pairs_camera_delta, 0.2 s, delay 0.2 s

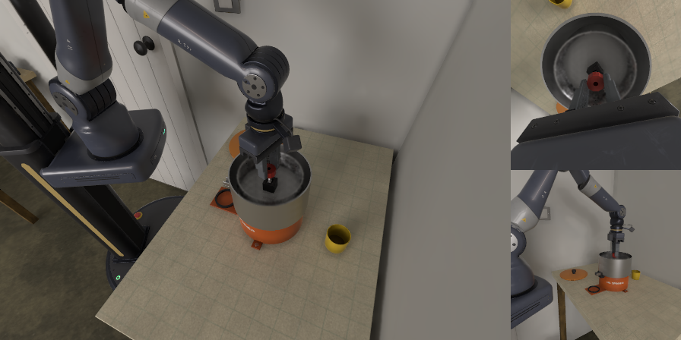R 30 -4 575, 8 67 74, -68 58 -45, 29. Camera 621, -6 -67 -74

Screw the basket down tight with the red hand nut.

position x=+0 y=+2 z=+1 rotation rx=+0.0 ry=+0.1 rz=+0.0 grip=-29
